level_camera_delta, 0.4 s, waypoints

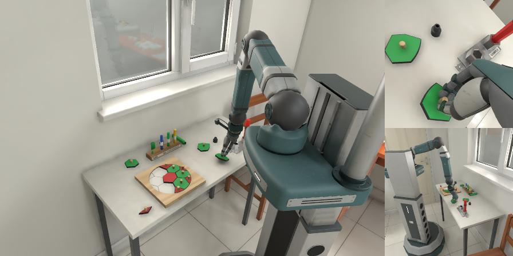R 195 813 1087, -37 87 -32, 45 47 76, 5, tips 15 36 124, 24 55 126, 7 57 125. Base. Camera 859, 2 52 85, 100 -4 0

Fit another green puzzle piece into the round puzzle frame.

R506502501479569505495t500504499i499498499m500498499 B500500500
